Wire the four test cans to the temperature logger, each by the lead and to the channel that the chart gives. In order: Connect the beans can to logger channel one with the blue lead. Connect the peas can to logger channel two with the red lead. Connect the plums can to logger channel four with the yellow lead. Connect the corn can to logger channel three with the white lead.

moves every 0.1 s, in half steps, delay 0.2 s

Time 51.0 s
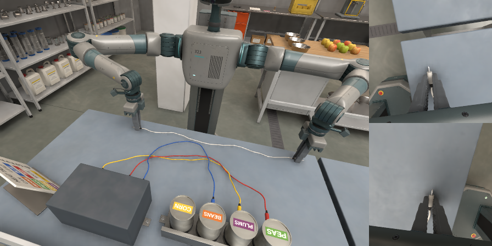C540 R449657427500600500515500599010e381573476 L636656387500600500476500403010e695575447

R498432474500462500500e509462489 L430422479500538500500
R499438462500460500500 L401442469500540500500
R498450448500460500500 L383466463500542500500
R500462440500460500500 L375480461500542500500
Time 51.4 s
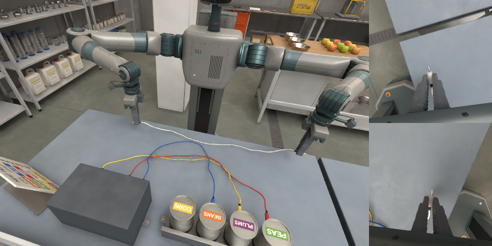C540 R449645424500600500497500600010e382566475 L629642384500600500459500409010e690568439

R499476432500462500500 L373488459500542500500
R499482430500462500500 L371488462498542502500
R499488428498460500500 L371488460498542502500
R499488428498460500500 L371490462498544502500
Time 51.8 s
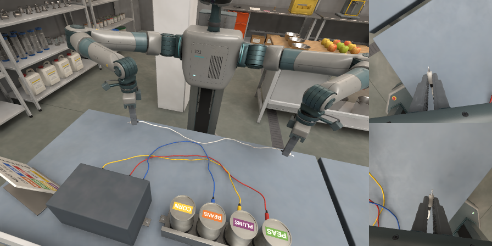C540 R449639411500600501470499596010e386564468 L605638376501600501435501424010e675561421

R501490428498460500500e528494452 L373490461500544502500e389474416
R500490426498462500500 L373490461500542502500
R500490426498460500500 L373488459498542500500
R499488428498460500500 L373490459498542500500
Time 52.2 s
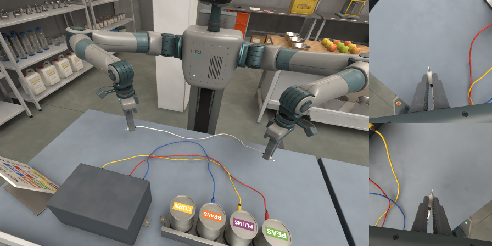C540 R449637398500600501448500586010e391563460 L582637368501600501418501443010e657556406

R499488428498460500500 L373490459498542502500
R499488428498462500500 L373490459500542502500e378496447
R501490428498460500500 L373488461498542502500
R501488428498460500500 L373488461498544500500
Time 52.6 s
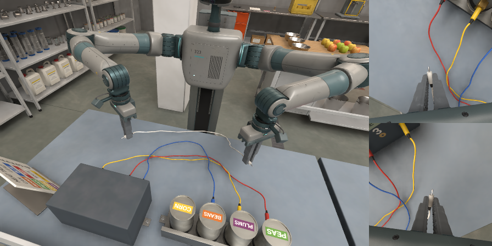C540 R449636387501600500432500573010e396564452 L563636362501600500407501463010e637555395

R501490428498460502500 L373490461498544500500
R498490426498462502500e546502448 L373490461498542502500
R496498426498460502500e546504450 L375490459498542502500
R495504428498460500500e547506452 L378494457498542502500
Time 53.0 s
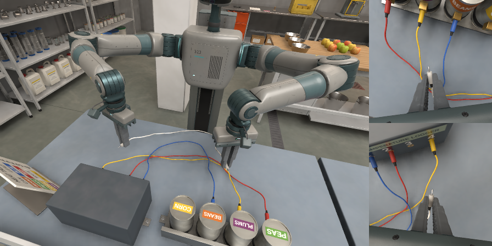C540 R449634372501600500415500552010e403564444 L538634353501600501400501492010e615555388

R491518436498462500500 L396510454498540500500
R488530443498464500500 L418530450498534500500
R487538455498472500500 L452544449498526500500
R487538465498482502500 L479548455498516502500
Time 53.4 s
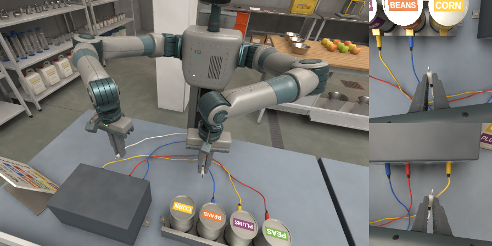C540 R448636361501600501406501534010e410566437 L520634346501600501401500513010e593560386

R493526481 L498534472
R497512492 L503518488
hold
R502498502
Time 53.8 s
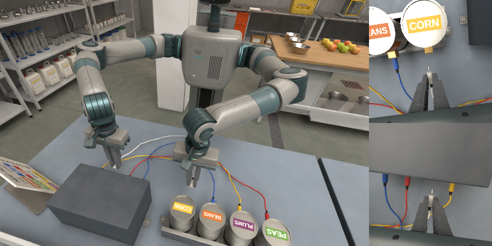C540 R446642355500600500403500523010e412570434 L516642339500600500403500523010e588565385

hold
hold
hold
hold
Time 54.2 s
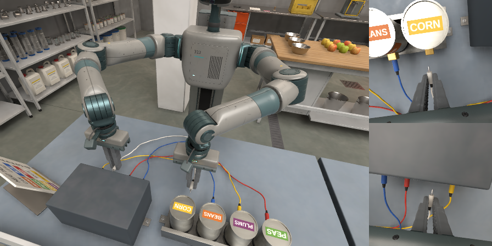C540 R446643355500600500403500523010e412570434 L516642339500600500403500523010e588565385

R504496502
hold
L504498502
hold
hold
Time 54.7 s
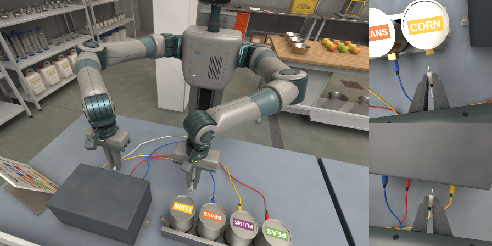C540 R446642355500600500403500523010e413570434 L516642339500600500403500523010e588565385

hold
R506506494 L492506495
R507512485500498500500 L483512487500502500500
R506514479 L481514481
R502508478 L487508481
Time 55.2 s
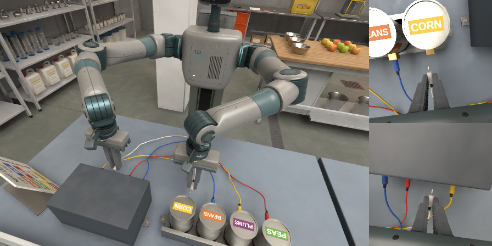C540 R446643354500600500403500523010e414570433 L515643338500600500403500523010e586567385

R501500480 L493502482
R499496482 L497498484
R497496482 L497498482
R495498480 L497498480
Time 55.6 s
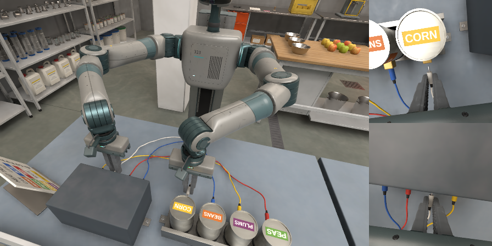C540 R447645350500600500403500523010e417572430 L513645335500600500403500523010e581568385

R496498478 L496498478
R496498476 L494498476
R496498474 L494498472
R494498474 L494498470496500500500
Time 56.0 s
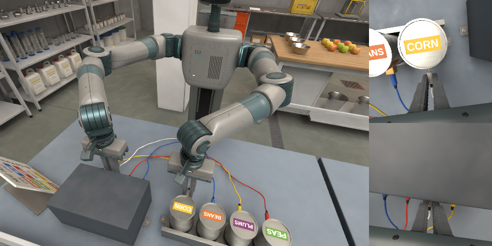C540 R446645347500600501403500523010e420573428 L512644331500600501403500523010e577570386

R496498478
R497498482 L494500478
hold
hold
